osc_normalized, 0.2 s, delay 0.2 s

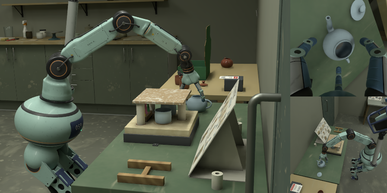R 584 304 851, 17 29 -94, 94 23 24, 121, tips 0 -70 148, 59 34 149, -58 34 148. Base. Camera 861 -1769 1362, -25 94 -24, 97 25 -3

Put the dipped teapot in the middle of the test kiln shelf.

[0.017, 0.028, -0.096, 0.000, 0.000, 0.000, -0.86, 0.000, 0.000, 0.000, 0.000, 0.000, 0.000, 0.000, 0.000, 0.000, 0.000, 0.000, 0.000]
